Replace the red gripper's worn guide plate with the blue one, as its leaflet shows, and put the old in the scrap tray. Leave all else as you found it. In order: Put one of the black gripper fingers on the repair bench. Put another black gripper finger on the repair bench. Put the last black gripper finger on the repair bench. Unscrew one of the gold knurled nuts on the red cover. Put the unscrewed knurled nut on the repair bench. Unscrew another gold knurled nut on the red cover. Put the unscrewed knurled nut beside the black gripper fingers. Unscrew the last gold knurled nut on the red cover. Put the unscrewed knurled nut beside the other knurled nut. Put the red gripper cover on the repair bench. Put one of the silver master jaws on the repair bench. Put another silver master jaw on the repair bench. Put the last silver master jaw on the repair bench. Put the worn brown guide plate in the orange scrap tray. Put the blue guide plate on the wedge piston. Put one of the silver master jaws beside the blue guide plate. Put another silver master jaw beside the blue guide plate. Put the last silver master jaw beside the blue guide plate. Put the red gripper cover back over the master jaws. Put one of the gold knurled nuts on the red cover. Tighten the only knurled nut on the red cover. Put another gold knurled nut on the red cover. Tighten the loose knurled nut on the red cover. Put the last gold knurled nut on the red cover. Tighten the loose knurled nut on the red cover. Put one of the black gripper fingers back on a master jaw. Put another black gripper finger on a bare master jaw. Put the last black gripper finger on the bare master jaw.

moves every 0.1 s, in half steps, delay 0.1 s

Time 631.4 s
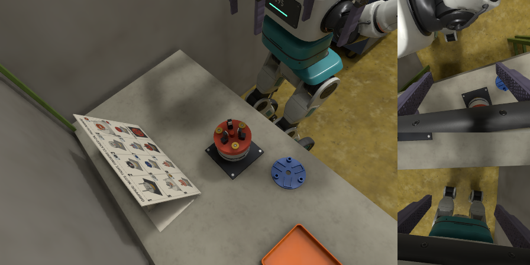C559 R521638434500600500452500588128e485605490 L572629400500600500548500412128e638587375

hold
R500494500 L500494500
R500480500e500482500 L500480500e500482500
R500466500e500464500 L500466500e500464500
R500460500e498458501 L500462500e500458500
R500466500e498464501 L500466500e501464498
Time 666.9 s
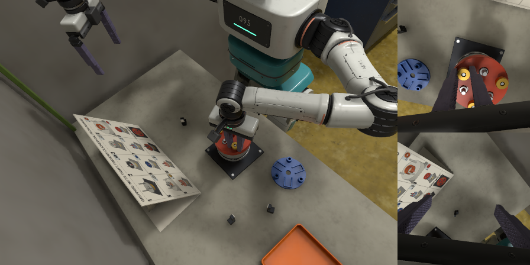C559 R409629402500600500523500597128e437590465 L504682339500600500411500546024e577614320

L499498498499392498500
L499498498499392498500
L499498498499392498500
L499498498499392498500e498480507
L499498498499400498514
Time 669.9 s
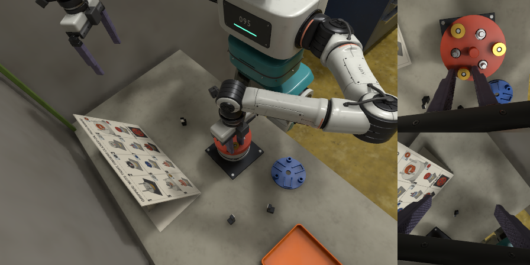C559 R409629401500600500523500597128e437590465 L504682339500600500582500557034e576618319

L500502500500608500500e500502500
L500500500500608500500
L500498500500608500500
L500500500500608500500
L500502500500608500500
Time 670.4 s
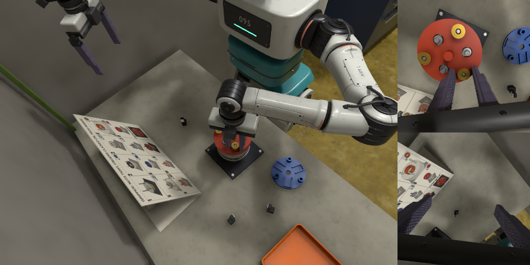C559 R409629402500600500523500597128e437590465 L504682339500600500591500458034e576620319

L500500500500608500500e496506499
L500500500499608498500
L500500500500608500500
L500500500500600500500e502504499
L500500500500562500500
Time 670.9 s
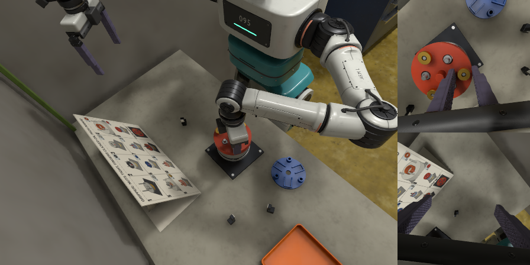C559 R408629401500600500523500597128e436590465 L504682339500600500511500401034e576623318

hold
hold
L500500500500500500466
hold
hold
hold
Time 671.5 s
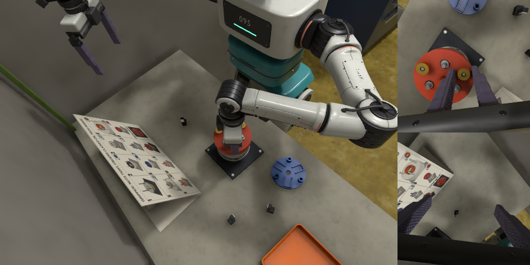C559 R409629401500600500523500597128e437590465 L504682339500600500492500400027e576623319

hold
hold
L500500500500454500500
L500500500500406500500
L500500500500392500500e501490502
L500500500500392500500
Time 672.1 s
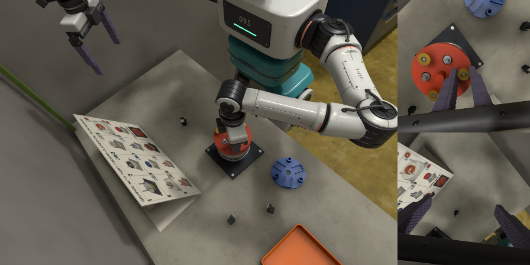C559 R409629401500600500523500597128e437590465 L504682339500600500527500404023e576623319

L500500500500392500500
L500500500500392500500
L500500500499392498500e502486501
L500500500499392498500
L500500500500392500500
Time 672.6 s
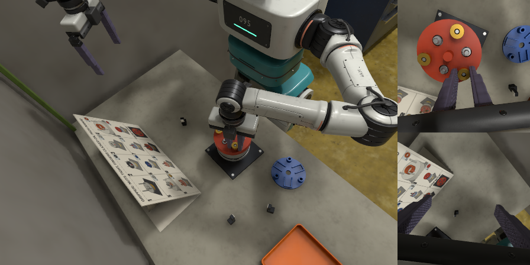C559 R409629401500600500523500597128e437590465 L504682339500600500597500475023e576620319

L500500500500392500500
L500500500499392498500
L500500500499392498500e499486502
L500500500500392500500
L500500500500392500500
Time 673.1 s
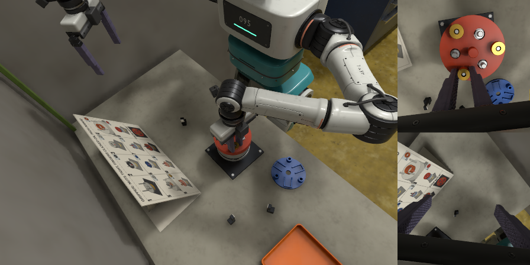C559 R409629401500600500523500597128e437590465 L504682339500600500571500571023e576618319

L500500500500392500500
L500500500500392500500e499490502
L500500500500392500500
L500500500500392500500
L500500500500392500500e501486504
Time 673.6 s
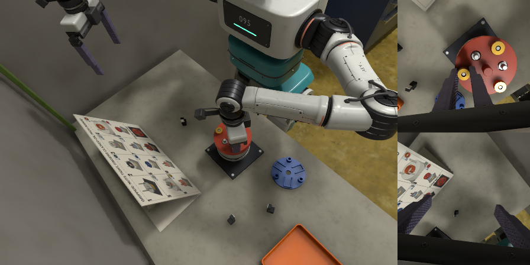C559 R409629401500600500523500597128e437590465 L504681339500600500475500597023e577616320

L500500500500392500500
L500500500500392500500
L500500500500392500500
L500500500500392500500e499486504
L500500500500392500500
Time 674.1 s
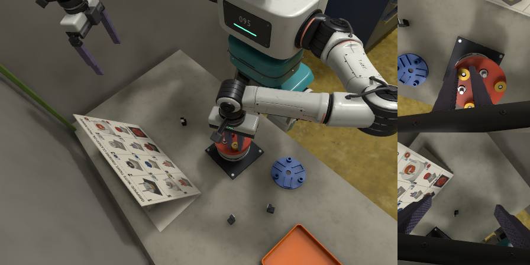C559 R409629401500600500523500597128e437590465 L504681339500600500404500527023e577613320

L500500500500392500500
L500500500500392500500
L500500500500392500500e499486504
L500500500500398500515
L500500500500438500510
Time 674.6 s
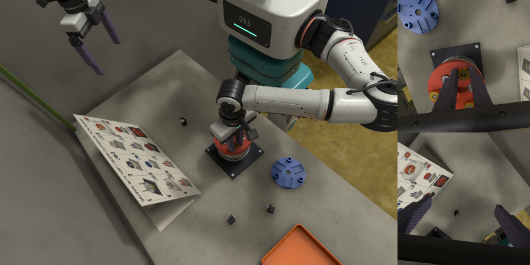C559 R409629401500600500523500597128e437590465 L504681339500600500421500439023e577610321

L500500500500480500500
hold
L499500498500508500500
L499500498500546500500
L500500500500586500500
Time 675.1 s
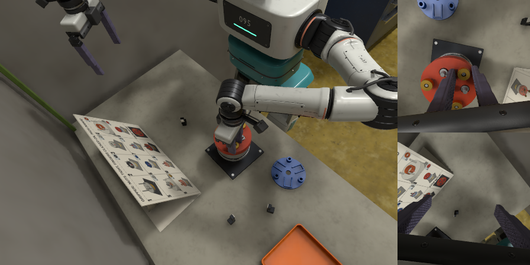C559 R409629401500600500523500597128e437590465 L504681339500600500448500415033e577609322

L500500500500604500500e499508498
L500500500500608500500
L500500500500608500500
L500500500500608500500
L500500500500608500500e499506498
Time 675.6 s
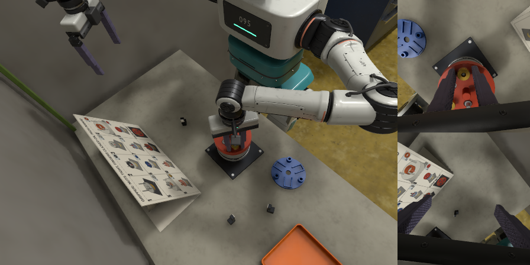C559 R409629402500600500523500597128e437591465 L504681339500600500400500492033e577612321

L500500500500608500500
L500500500500608500500
L500500500500608500500
L500500500500608500500e501506498
L500500500500608500500
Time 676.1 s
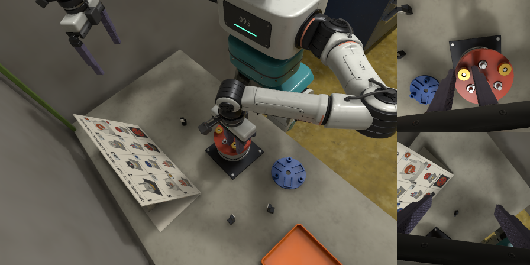C559 R409629401500600500523500597128e437590465 L504681339500600500435500576033e576615320

L500502500500608500500
L500502500502608499500
L500500500502608499500e504504499
L500500500500608500500
L500498500500608500500
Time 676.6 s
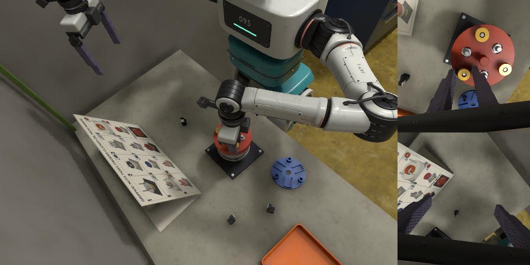C559 R408629401500600500523500597128e437590465 L504682339500600500542500591033e576617320

L500500500500608500500
L500500500500608500500
L500500500500608500500e501506498
L500500500500608500500
L500502500502608499500
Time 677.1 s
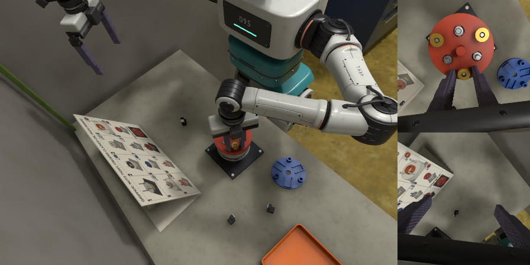C559 R409629401500600500523500597128e437590465 L504681339500600500598500519033e576620319

L500502500502608499500e500504500
L500500500500608500500
L500498500500608500500
L500498500500608500500
L500500500500608500500e502502499
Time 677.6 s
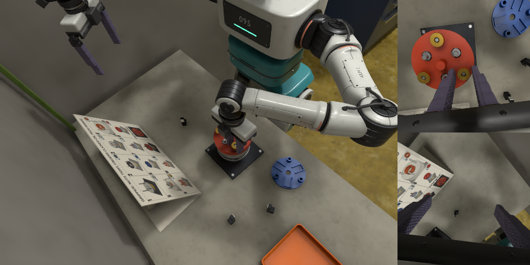C559 R409629401500600500523500597128e437590465 L504681339500600500566500425033e576622319

L500500500500600500500
L500500500500562500500
L500500500500522500500
L500500500
L500500500500500500467
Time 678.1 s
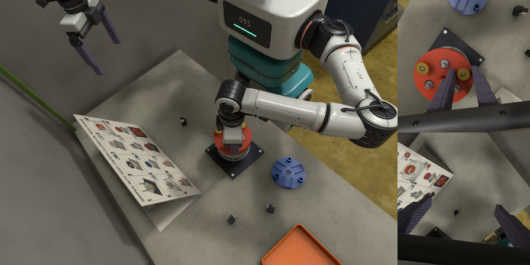C559 R409629401500600500523500597128e437591464 L504681339500600500492500400033e576623319

hold
hold
hold
hold
hold
L500500500498452501500
